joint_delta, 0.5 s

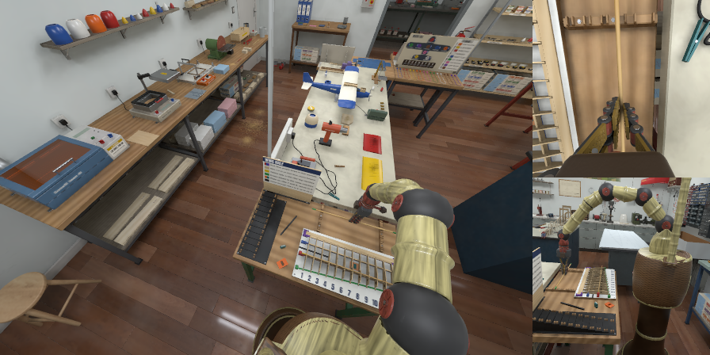R joints -8 46 31 64 0 38 -97, 708 99 70, 0 0 -100, 96 27 0, 7. Torso joints 415. Base. Camera 45 237 1040, 50 36 -78, 58 -82 0

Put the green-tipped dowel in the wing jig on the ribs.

R515350586671503391463493 B500500500
